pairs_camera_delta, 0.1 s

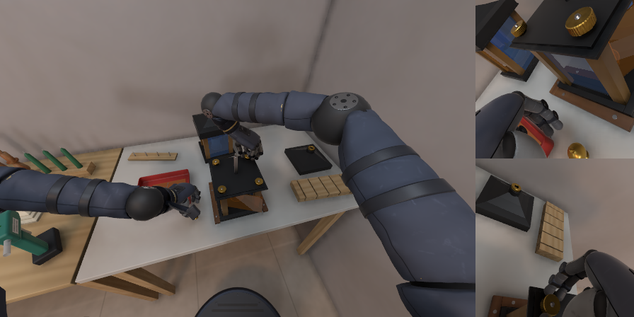R 38 -12 596, 0 71 71, 99 10 -10, 21, tips 15 28 124, 24 63 125, 6 65 125, -10 41 59, -22 40 54. L -160 167 558, 0 71 70, -26 68 -69, 40, tips 15 -20 124, 24 -74 126, 6 -74 125, -10 -40 66, -22 -39 59. Base. Head 0 45. Camera 590, 0 -71 -70

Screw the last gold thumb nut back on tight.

R: position x=+1 y=+0 z=+0 rotation rx=-0.1 ry=+17.0 rz=+16.9 grip=-17 thumb thumb_x=+1 thumb_y=+17 thumb_z=-4 index index_x=-1 index_y=-8 index_z=-2 middle middle_x=+0 middle_y=-8 middle_z=-3 ring ring_x=+0 ring_y=-1 ring_z=+1 little little_x=+0 little_y=+0 little_z=+0 | L: position x=+0 y=+0 z=+0 thumb thumb_x=+0 thumb_y=+0 thumb_z=+0 ring ring_x=+0 ring_y=+0 ring_z=+0 little little_x=+0 little_y=+0 little_z=+0 | base forward=+0 left=+0 turn_left=+0.0 | head pan=+0.0 tilt=+0.1
